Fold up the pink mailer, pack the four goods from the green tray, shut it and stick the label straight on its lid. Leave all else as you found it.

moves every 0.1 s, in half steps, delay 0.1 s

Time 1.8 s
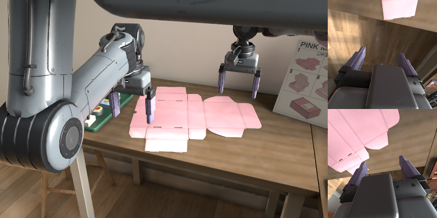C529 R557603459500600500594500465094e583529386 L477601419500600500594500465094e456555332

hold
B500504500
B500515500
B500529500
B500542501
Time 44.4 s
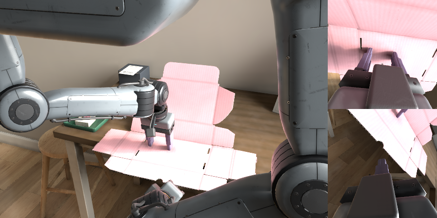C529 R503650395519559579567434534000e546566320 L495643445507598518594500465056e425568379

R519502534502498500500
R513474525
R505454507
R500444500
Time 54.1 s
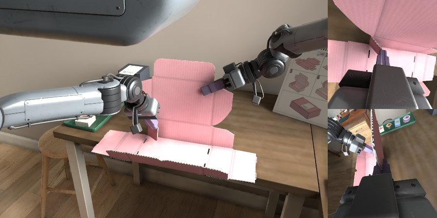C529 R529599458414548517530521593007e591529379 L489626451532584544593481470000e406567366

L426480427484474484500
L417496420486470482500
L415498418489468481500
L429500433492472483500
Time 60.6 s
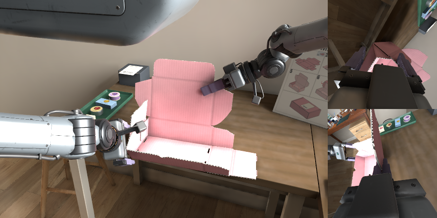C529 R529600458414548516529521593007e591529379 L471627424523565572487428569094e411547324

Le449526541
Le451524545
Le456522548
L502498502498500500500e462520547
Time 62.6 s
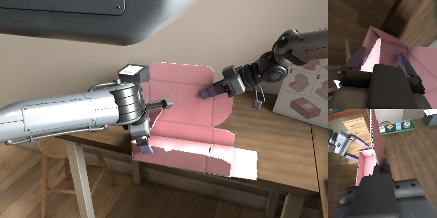C529 R527598450416549524529501596007e598530366 L486625432515587548491453588094e419562346

L510524501467502510500e535520568
L500526500469506508500e522516562
L484522498478526505500
L471520494490550501500
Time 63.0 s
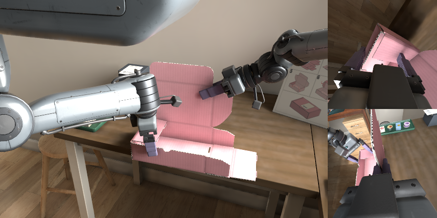C529 R527598450416549525529502596007e598530365 L489629432509596526496474596094e427565359

R496504497498500500500 L461518491496562502500
L459514493501566506500
L464510501505566509500
L464508505508566513500
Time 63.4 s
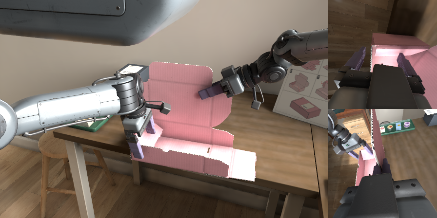C529 R527598450416549525529502596007e598530365 L483632431516597518538477590094e418565356

L469506510510566513500
L474506515510566515500
L479504521510564517500
L481502527512564517500
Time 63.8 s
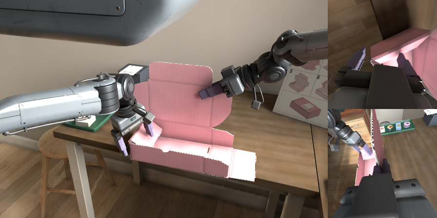C529 R527598450416549525529502596007e598530365 L477632433516597518574476563094e409566359

L485500528512564517500
L489498528511564519500
L494498529509564521500
L498498529509562523500
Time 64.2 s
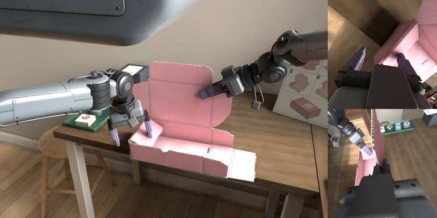C529 R527598450417549525530502595007e598530365 L474632440513597520598485511094e401566368

L499498524507550519500
L498498516504536514460
L503502506503520508460
L506506499503506506460
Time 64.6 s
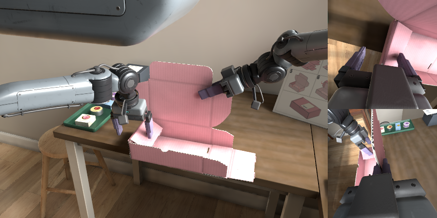C529 R527598450417549525530502595007e598530365 L474631445508598521596498473094e399567378

L513510494
L517512492501500506461
L515516492
L509522495501500504480
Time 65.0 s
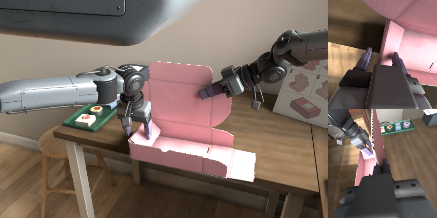C529 R526598450417549525530502595007e598530365 L478632444505597522596501470054e399567384

L502528498501500504500
L494532499501500504497
L492528499
L494522499500500502468
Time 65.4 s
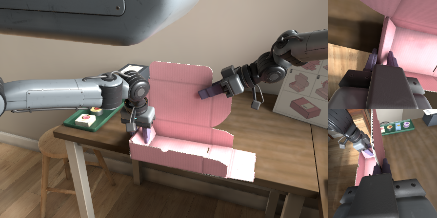C529 R526598450417549525530502595007e598530365 L479636444503597522595504470032e401567386

hold
hold
hold
hold
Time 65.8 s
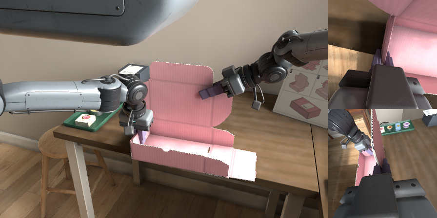C529 R527598450416549525530501595007e598530365 L477638444503597522595504470013e400567385

hold
R499504506496498499523
R502504514
R505506520498500498500
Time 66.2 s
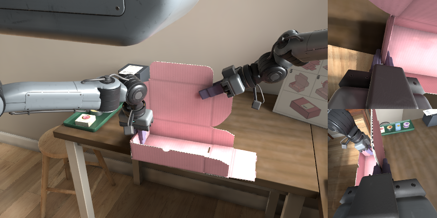C529 R527598451416549525529502596007e598530366 L478638444504597522596503471013e401567385

R505506524
R505506526
R507500523
R521490509
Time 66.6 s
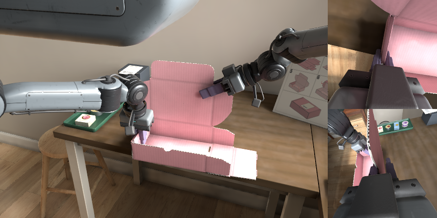C529 R528599455416549524529503596029e596530371 L478638444504597522596503471012e401567385

R538478495
R560464484
R574456478500502500500
R576466476498510500500
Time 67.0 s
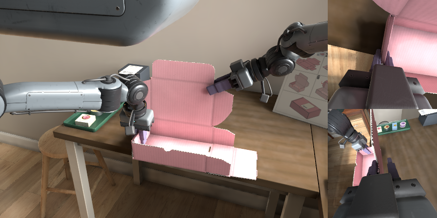C529 R536595455417550524529503596030e599526369 L478638444504597522596503471012e401567385

R570488477496522501470
R562522478492542499500
R556548479490558497500
R548562480488564500500
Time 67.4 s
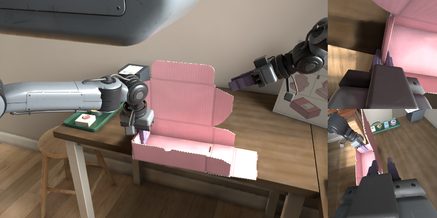C529 R552592451423551537546506588030e605524354 L478638444504597522596503471012e401567385

R541568487484562504500
R522584495479558511500e481534462
R501598504476552519500
R484602514475544523500
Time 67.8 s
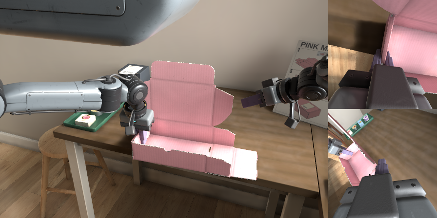C529 R560608447444556561580517557000e604530339 L478638444504597522596503471012e401567385

R477600525477536521500
R472588536484526514500
R470572532487516506500
R479538493488512498500
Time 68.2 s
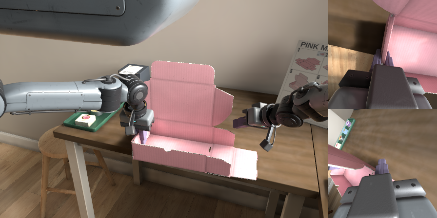C529 R556629453453558566588538530000e593544345 L478638444504597522596503471012e401567385

R485508449489512493500
R482496426489514489500
R467492434486516488500
R451494448486518488500
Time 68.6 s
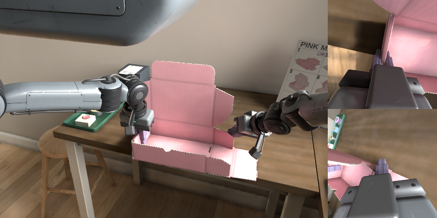C529 R551633445462566565592536518000e592545339 L478638444504597522595503470012e401567385

R441496461486522486500e487512475
R431498481486526484500e471526496
R427498499488528481500
R432500523489526481500
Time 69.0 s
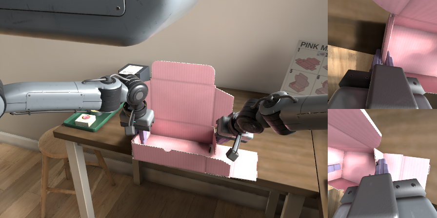C529 R540632437480576562596526498000e589548333 L478638444504597522595503470012e401567385

R443502542490524483500
R460502552494516489500
R476500547497508494500
R490488517494502499500
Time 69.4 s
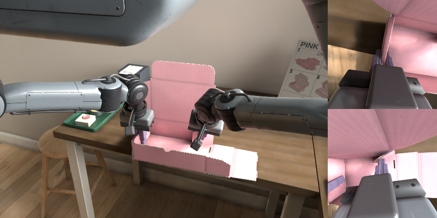C529 R528632443499581558597515481000e575557341 L478638444504597522595503470012e401567385

R494468485490498501500
R500452452485496506500
R503444429483498508500
R518462409491502507500e531478425
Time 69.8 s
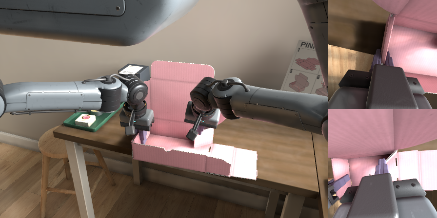C529 R526626442499586551597514479000e574558340 L478638444504597522596503471012e401567385

R533486397499506508500e555456414
R540496390503506510500
R536500390503506510500 L498506496
R532514401503506510500
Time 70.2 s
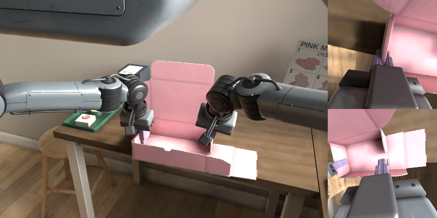C529 R532620420495587549595519476000e584549321 L478638444504597522596503471012e401567385

R526532420505506507500
R516552452504504503500
R506562485504502501500
R509538525502500502500
